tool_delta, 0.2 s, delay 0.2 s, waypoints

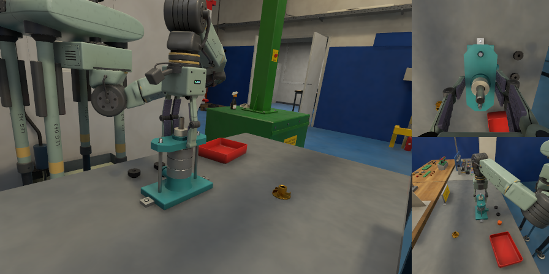R -46 137 489, 0 100 0, -73 0 68, 58. Base. Camera 273, 2 27 96, 100 -7 0

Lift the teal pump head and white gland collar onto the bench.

R500500495500500500490 B500500500
